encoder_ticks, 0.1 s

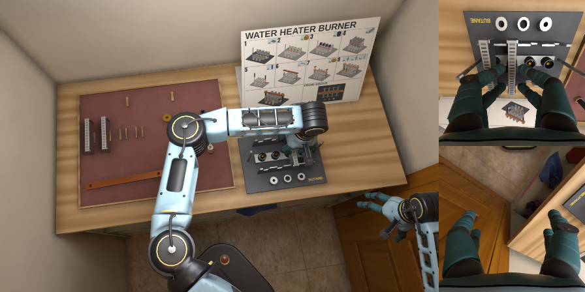R joints 77 18 -71 72 -106 100 141, 547 -78 135, 0 0 -100, 0 100 0, 112, tips 19 -66 131, 19 66 131, -19 66 131, -19 -66 131. L joints 78 47 -77 90 82 -93 6, 525 239 122, 1 0 -100, -82 58 -1, 20, tips 18 18 131, 19 -18 131, -19 -18 131, -19 18 131. Torso joints 713. Base. Camera 150 175 1077, 21 22 -95, 73 -68 0
2928,2249,1236,2864,839,3184,3649,112,19,-66,131,19,66,131,-19,66,131,-19,-66,131,2938,2585,1168,3068,2976,990,2118,20,18,18,131,19,-18,131,-19,-18,131,-19,18,131,713,0,0,2048

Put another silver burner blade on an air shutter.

2927,2249,1236,2865,838,3184,3650,112,19,-66,131,19,66,131,-19,66,131,-19,-66,131,2949,2615,1178,3097,2990,971,2117,25,18,21,131,19,-21,131,-19,-21,131,-19,21,131,713,0,0,2048
